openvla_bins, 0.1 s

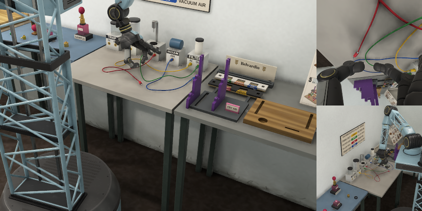R -88 -203 1782, 36 87 33, 60 -49 64, 20, tips 0 -23 158, 30 125 157, 0 20 160, -30 124 158. Camera 830, 3 -86 -52

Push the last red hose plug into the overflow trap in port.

128 134 124 129 149 142 34 128 128 128 128 128 128 128 128 128 128 128 128
